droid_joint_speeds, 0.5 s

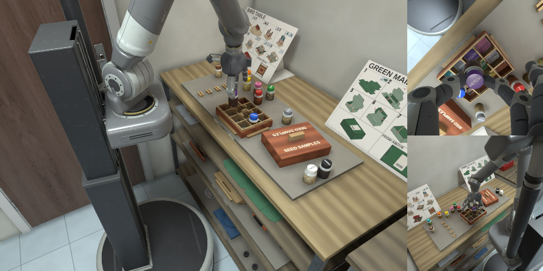R joints 44 26 67 132 -47 43 -21, 445 124 1021, 6 8 -99, 53 84 10, 26, tips 0 -26 175, 30 95 177, 0 23 177, -30 95 176. Torso joints 836. Base. Camera 81 -791 1633, 19 73 -65, 96 -27 -3

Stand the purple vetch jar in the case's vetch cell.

[-0.07, 0.00, -0.04, 0.03, -0.03, -0.05, 0.08, 0.93, 0.000, 0.000, 0.000, 0.000, 0.000, 0.000, 0.000, 0.000, 0.000, 0.000, 0.000, 0.000, 0.000, 0.000, 0.000, 0.000]
